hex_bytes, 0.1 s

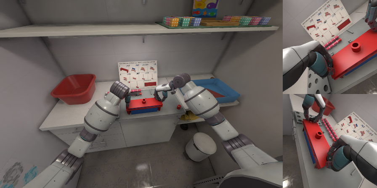R 153 558 556, 0 100 -1, -77 1 64, 24, tips 21 36 153, 30 83 155, 6 77 155. L -108 557 517, -2 100 -1, 6 -1 -100, 23, tips 22 -34 154, 30 -78 155, 5 -77 154. Base. Head -8 42. Camera 1551, 0 67 74, 100 0 0

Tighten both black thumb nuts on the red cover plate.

80C8037FA80C7FAA66F0980C8357FC7FF7EA7FF8007F480380780A8028047EFAD1D25800800800800800800800810801800800800800800
